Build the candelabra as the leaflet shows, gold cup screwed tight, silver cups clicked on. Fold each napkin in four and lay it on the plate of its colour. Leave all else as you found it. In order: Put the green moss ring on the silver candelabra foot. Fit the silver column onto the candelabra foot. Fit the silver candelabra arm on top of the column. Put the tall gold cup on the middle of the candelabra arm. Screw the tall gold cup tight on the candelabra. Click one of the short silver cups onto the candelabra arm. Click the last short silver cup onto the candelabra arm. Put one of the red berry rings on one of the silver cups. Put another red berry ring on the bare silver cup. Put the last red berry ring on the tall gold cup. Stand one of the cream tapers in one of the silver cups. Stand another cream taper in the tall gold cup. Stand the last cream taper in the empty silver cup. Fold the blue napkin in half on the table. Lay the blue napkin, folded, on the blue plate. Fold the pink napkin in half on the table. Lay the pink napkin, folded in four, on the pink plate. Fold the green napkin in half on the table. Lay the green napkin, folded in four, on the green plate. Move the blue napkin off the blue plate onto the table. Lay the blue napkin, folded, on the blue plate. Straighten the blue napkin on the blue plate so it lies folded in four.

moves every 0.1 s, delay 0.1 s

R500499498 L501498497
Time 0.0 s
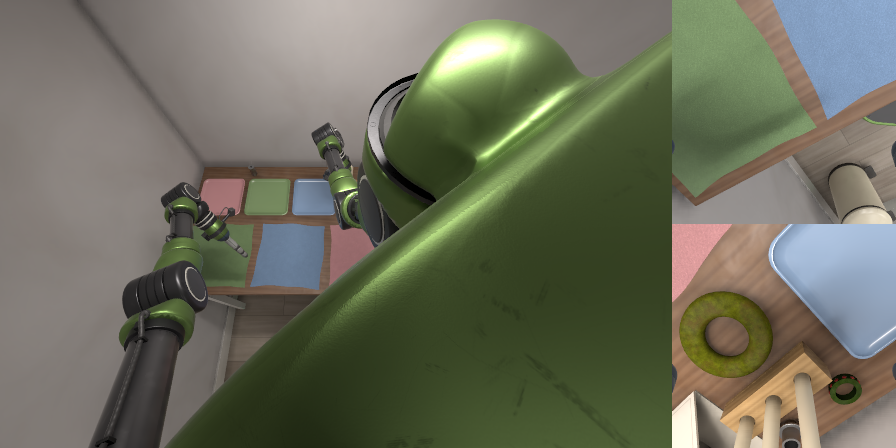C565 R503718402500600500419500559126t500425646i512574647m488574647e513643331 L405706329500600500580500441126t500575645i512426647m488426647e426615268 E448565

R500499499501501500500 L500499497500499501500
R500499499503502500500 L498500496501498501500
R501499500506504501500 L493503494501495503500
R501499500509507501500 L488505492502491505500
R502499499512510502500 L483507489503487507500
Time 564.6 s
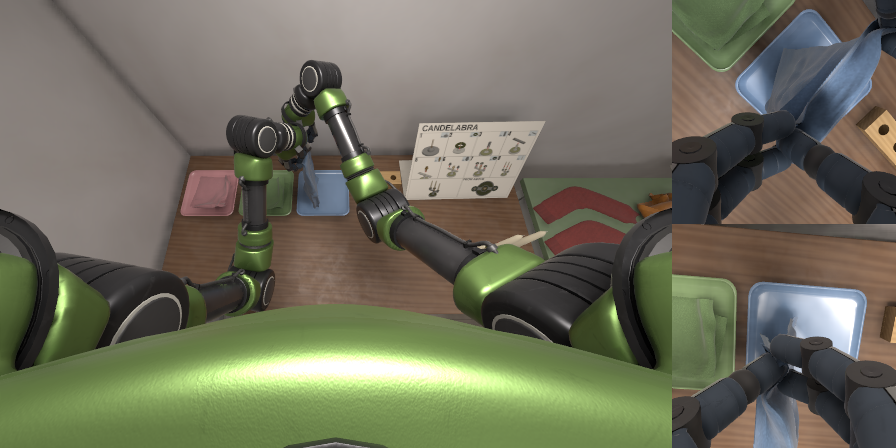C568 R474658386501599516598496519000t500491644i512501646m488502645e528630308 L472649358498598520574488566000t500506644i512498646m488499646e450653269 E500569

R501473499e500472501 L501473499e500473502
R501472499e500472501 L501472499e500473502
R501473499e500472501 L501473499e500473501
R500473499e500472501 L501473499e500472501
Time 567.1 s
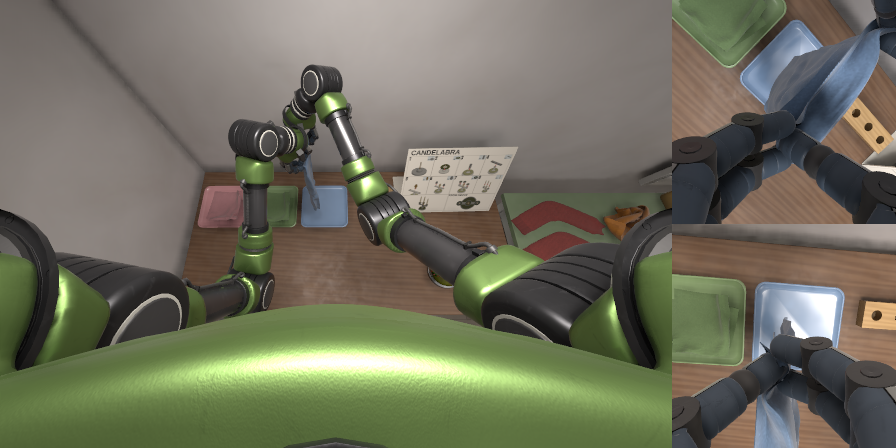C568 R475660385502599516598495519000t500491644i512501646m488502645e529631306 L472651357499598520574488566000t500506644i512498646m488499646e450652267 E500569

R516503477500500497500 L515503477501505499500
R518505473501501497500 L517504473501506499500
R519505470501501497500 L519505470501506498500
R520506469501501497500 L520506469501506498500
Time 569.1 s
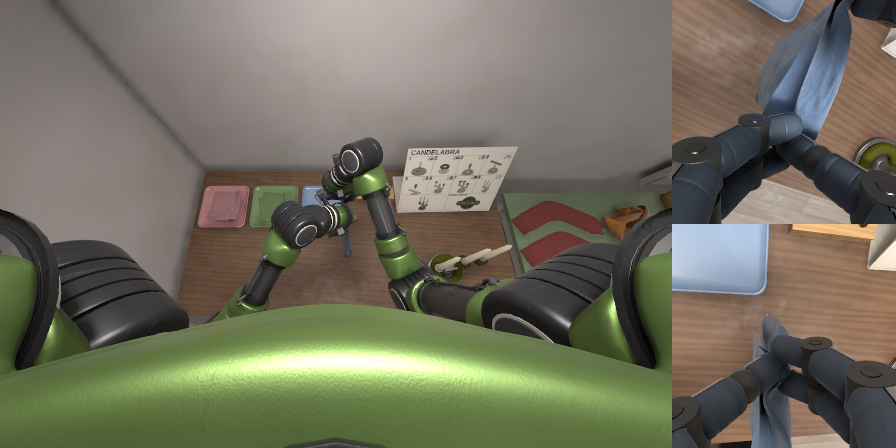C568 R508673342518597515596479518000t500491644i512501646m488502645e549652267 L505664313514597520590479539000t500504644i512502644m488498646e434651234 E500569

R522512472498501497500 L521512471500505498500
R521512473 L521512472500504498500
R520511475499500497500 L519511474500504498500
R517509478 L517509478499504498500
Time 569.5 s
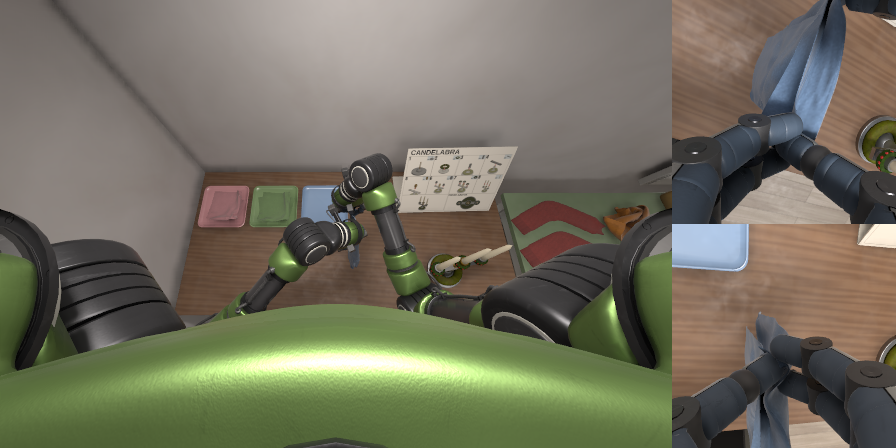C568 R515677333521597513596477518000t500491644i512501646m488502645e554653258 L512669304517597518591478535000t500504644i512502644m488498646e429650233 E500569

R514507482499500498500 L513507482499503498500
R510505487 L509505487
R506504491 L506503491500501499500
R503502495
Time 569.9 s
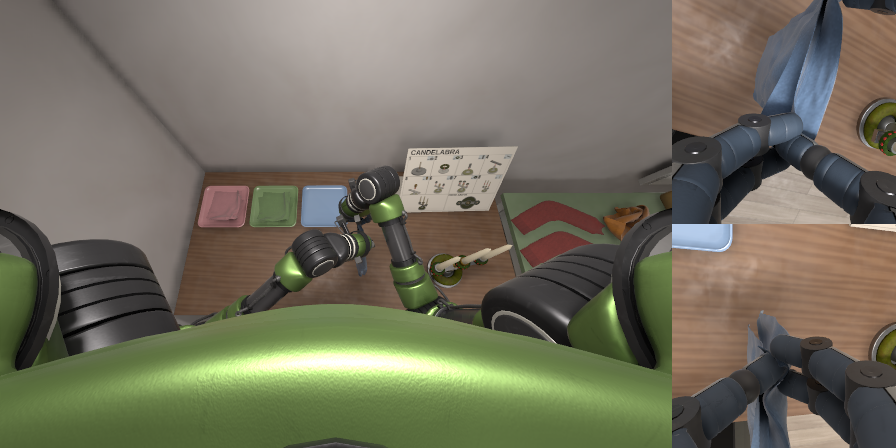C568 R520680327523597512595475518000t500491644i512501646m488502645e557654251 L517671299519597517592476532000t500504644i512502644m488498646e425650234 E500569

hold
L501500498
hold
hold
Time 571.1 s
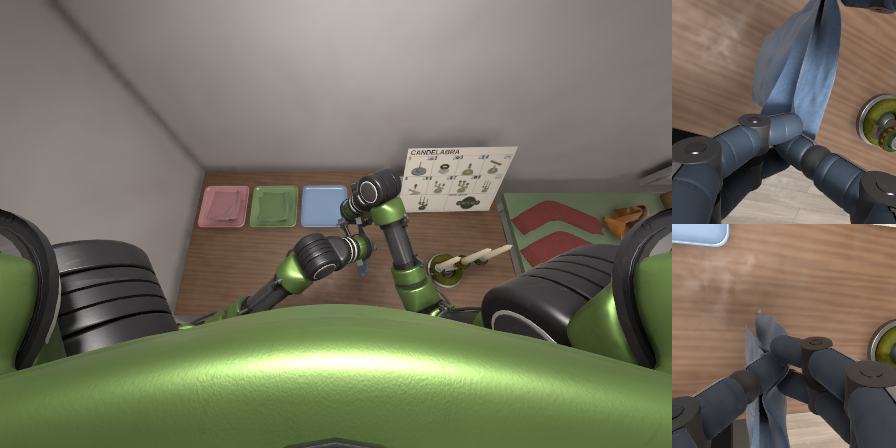C568 R521680326523597511595475518000t500491644i512501646m488502645e558654250 L518672298520596517592476531000t500504644i512502644m488498646e425650234 E500569

hold
R499501499 L498501499
R497503499 L496503499499500500500
R493507499 L492507498499499500500
R489511499 L489511498499498500500
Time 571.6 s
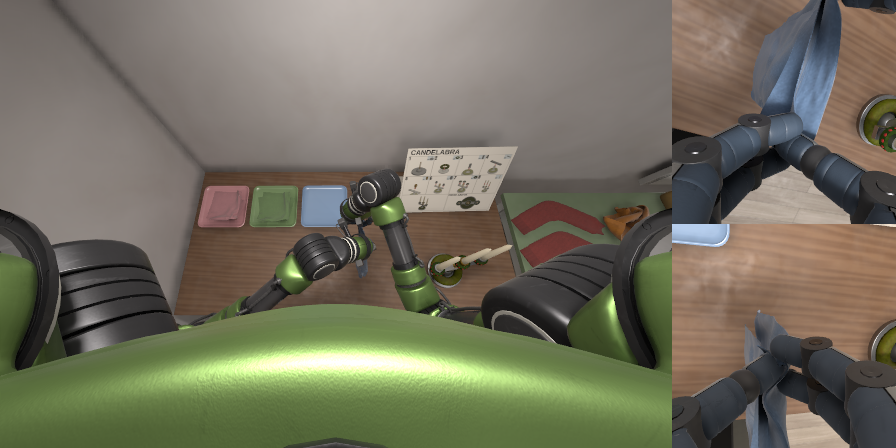C568 R521681326523597511595475518000t500491644i512501646m488502645e558654250 L518672298520597517592476531000t500504644i512502644m488498646e425650234 E500569

R486514499 L484515499499498501500
R484516499500500501500 L481518499498498501500
R483518499 L480519499498498501500
R482519500 L480520499499497501500
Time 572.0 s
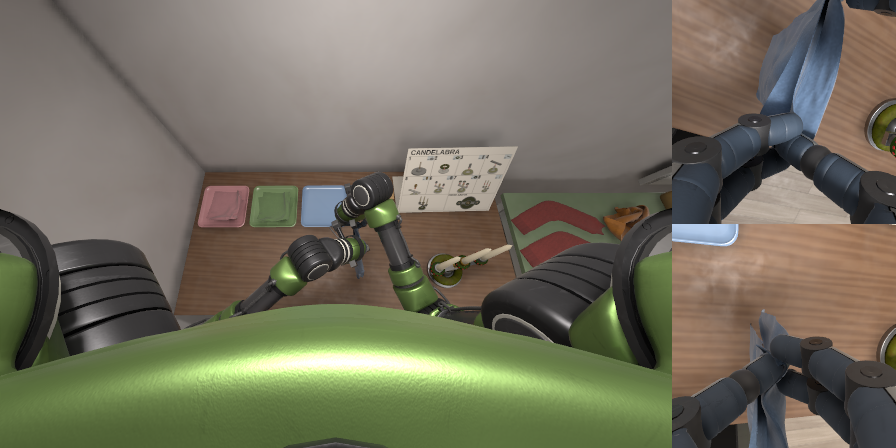C568 R516685326523597511595475518000t500491644i512501646m488502645e558654250 L513677297519597516591476534000t500504644i512502644m488498646e422648230 E500569

R482519499500500502500 L480520499499496501500
R482519499 L480521499498494501500
R482518499500500503500 L480521499498494501500
R482518499499500503500 L480521499498494502500
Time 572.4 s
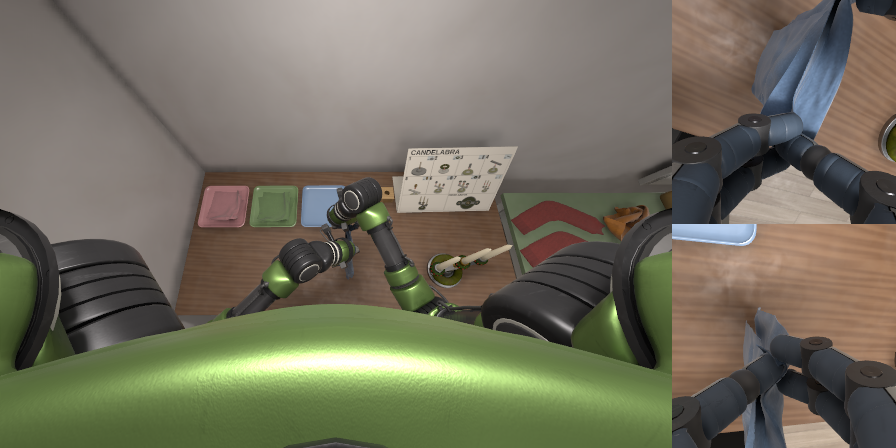C568 R511691326522597511595476518000t500491644i512501646m488502645e558654251 L507683297517597515590478538000t500504644i512502644m488498646e419646224 E500569

R482518499499500503500 L480520498498494502500
R482519499 L480520499498495502500
R482519500500500502500 L480520499498495501500
R482519500500499502500 L480520499498495501500
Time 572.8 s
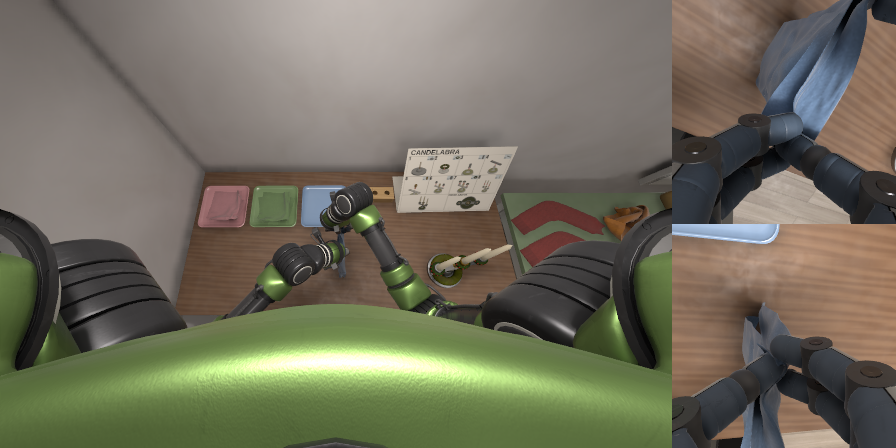C568 R505697326519598510596479519000t500491644i512501646m488502645e557654252 L500690297515598513587481544000t500504644i512502644m488498646e417644219 E500569

R482519499499499503500 L480520499498495502500
R482518499 L480520499498495502500
R482518499499500503500 L480520499499495502500
R482518499 L480521499499494501500
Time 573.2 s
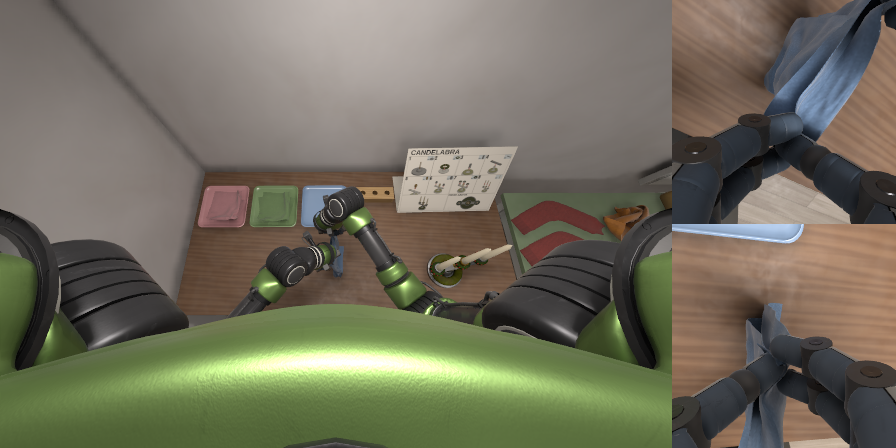C568 R499704326517598509596481520000t500491644i512501646m488502645e556654254 L493697297513598512585483550000t500504644i512502644m488499646e418642214 E500569

R483519499500500502500 L480520499499494501500
R483519499500500502500 L480521499498495502500
R482519499500499503500 L480520499498495502500
R482518500 L480520499498495502500
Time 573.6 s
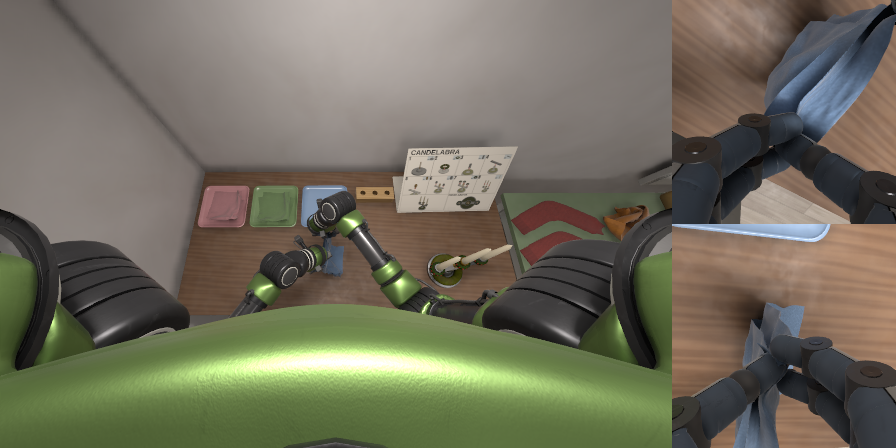C568 R493710325515598508597483520000t500491644i512501646m488502645e554654256 L487704297511599511582485555000t500504644i512502644m488499646e420640209 E500569

R482518500499499503500 L481521499498495502500
R482518499 L481521499498494502500
R482519499 L481522499499494502500
R482519499500499502500 L482522499499493502500
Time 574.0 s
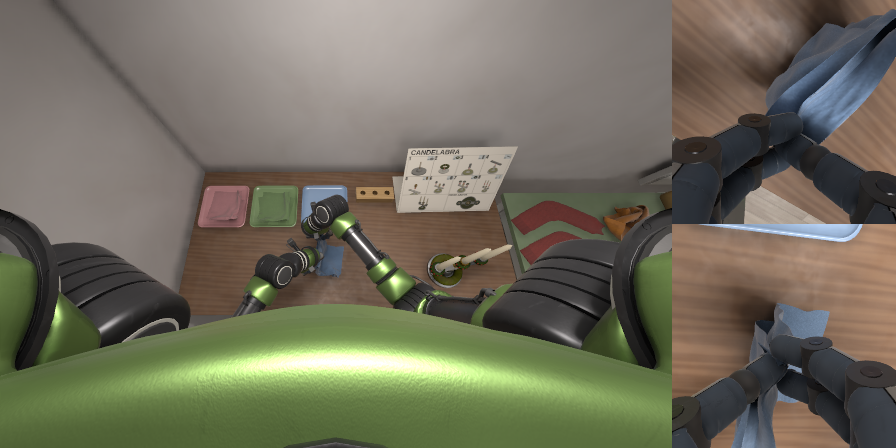C568 R486716325513599508597486521000t500491644i512501646m488502645e552653259 L480711297508599509579488560000t500504643i512502644m488499646e425639205 E500569

R483519499500499502500 L482522499499493502500
R483519499500499503500 L482522499499493502500
R482518500 L482522500499493502500
R482519499500499502500 L482522500499493502500
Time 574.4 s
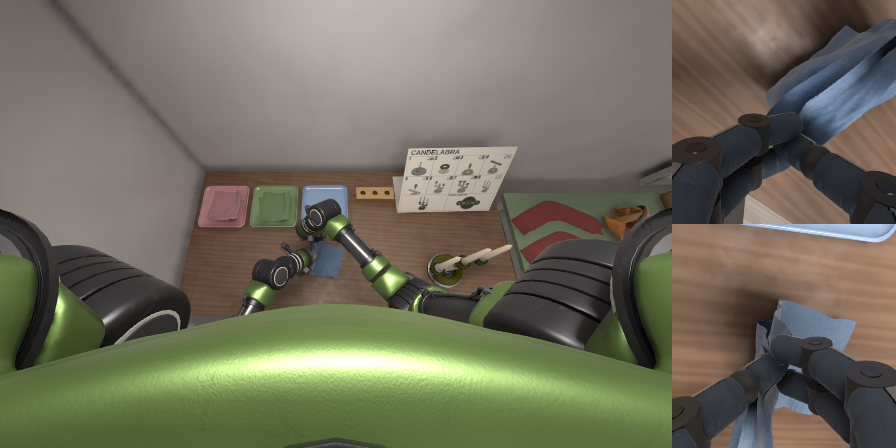C568 R480723325511599507597488522000t500491644i512501646m488502645e549653262 L474718296506600508574490566000t500503643i512502644m488499646e429639203 E500569

R482518499500499502500 L482522500499494502500
R483518499500498502500 L482522500499494502500
R483519499 L483522499498493502500
R482519499499499502500 L483522499498493502500
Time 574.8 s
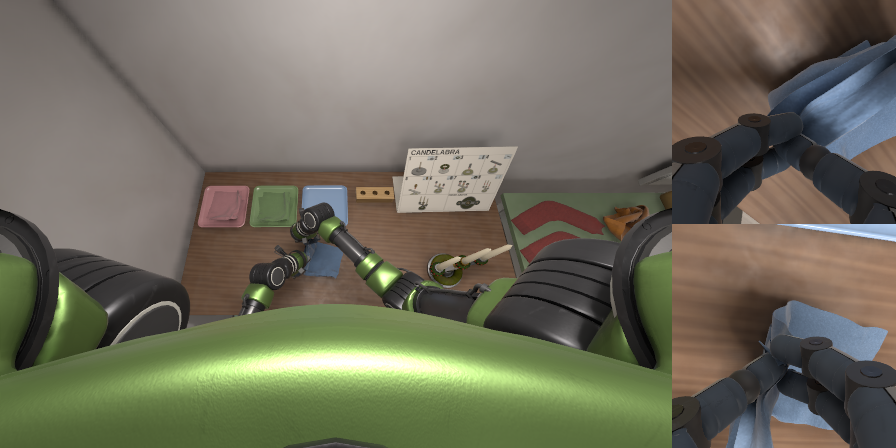C568 R474729325509599507597490523000t500491644i512501646m488502645e545652265 L468726296503600507569493572000t500503643i512502644m488499646e435640202 E500569

R482519499499499503500 L482522499499493502500
R482518500500499503500 L482522500499493502500
R483518500 L482522500499493502500
R483518500500498502500 L482522499499494502500
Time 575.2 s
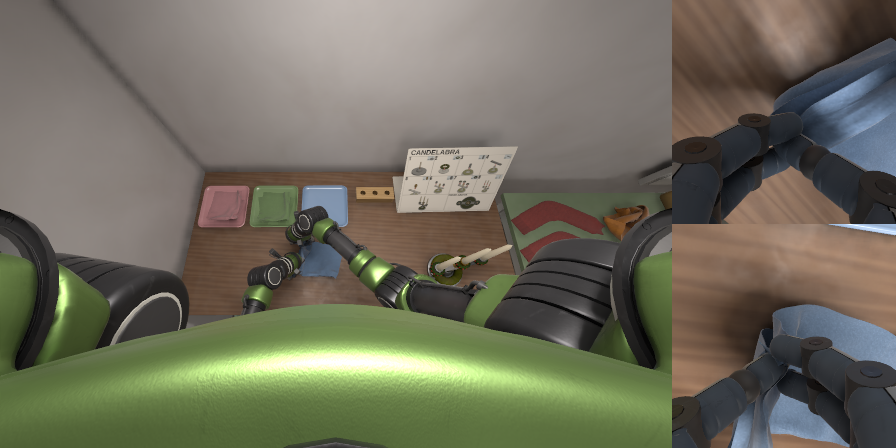C568 R468735325506600506597492524000t500491644i512501646m488502645e540651269 L462733296501600505564495577000t500503643i512502644m488499646e441641202 E500569

R483519499 L482522499499494502500
R482518499500498502500 L482522499499493502500
R482518499500499502500 L482522500499493502500
R483518499500499502500 L482521500498493502500
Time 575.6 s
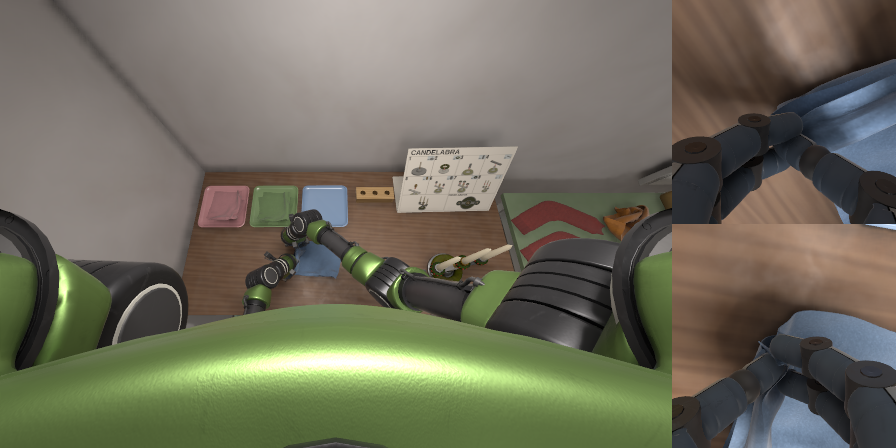C568 R462742325505600506596494526000t500491644i512501646m488502645e534648273 L456740296499600504558498582000t500503643i512502644m488499646e447642205 E500569

R484517499500499502500 L484520499498494502500
R486515500500499502500 L486518499499495502500
R489511500 L489514499499496502500
R493507499 L492509499
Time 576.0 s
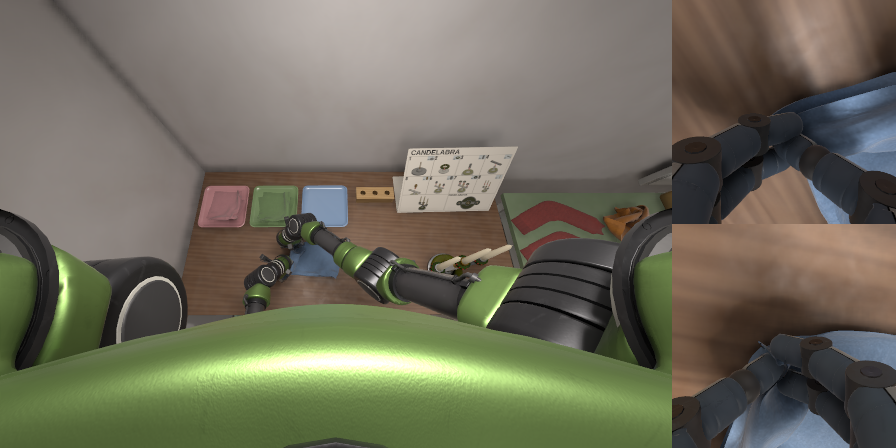C568 R457747325503600506596496527000t500491644i512501646m488502645e527645278 L451747296497600502552500585000t500503643i512502644m488499646e451644208 E500569

R496504499500500501500 L496504499500498501500
L499502499
hold
hold
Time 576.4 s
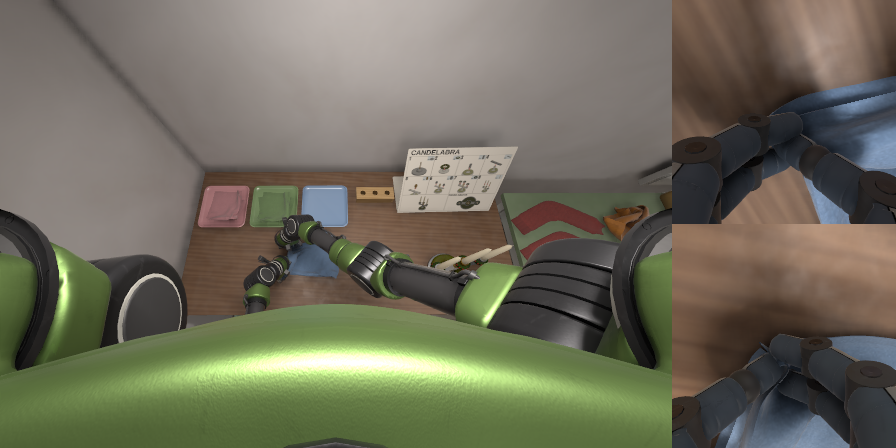C568 R455750325502600506596497527000t500491644i512501646m488502645e524643281 L448750296496600501550501587000t500503643i512502644m488499646e453644210 E500569

R501499499
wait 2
B500504500
B500514500
B500527500
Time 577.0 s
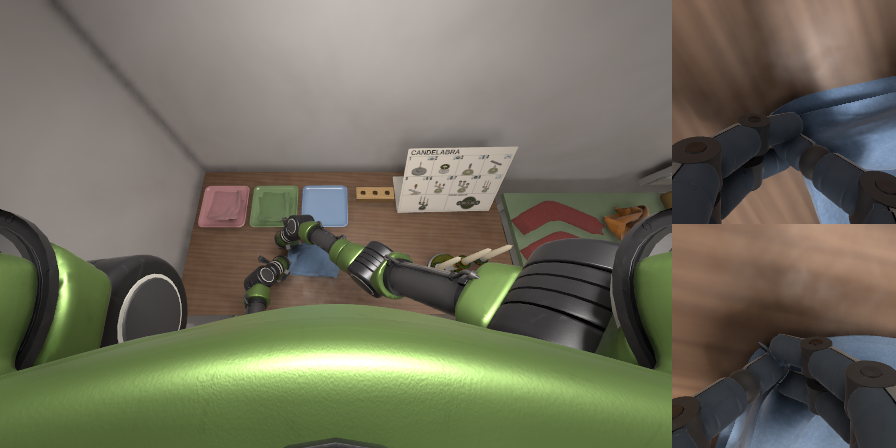C568 R454750325501600506596497527000t500491644i512501646m488502645e523643281 L448750296495600501549501587000t500503643i512502644m488499646e452644210 E500569

B500539501
B500547501
B500549500
B499546500
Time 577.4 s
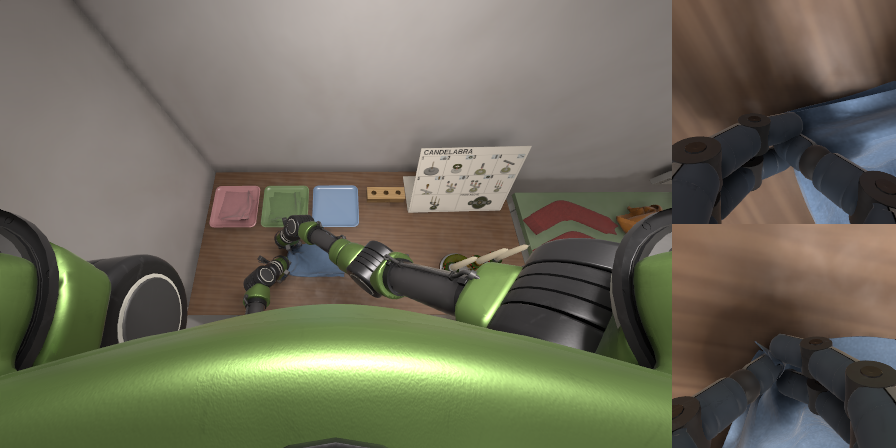C568 R453750324501600506596497527000t500491644i512501646m488502645e522643281 L447750296495600501549501587000t500503643i512502644m488499646e451644210 E500569

B499538500
B500526500
B500512500
hold
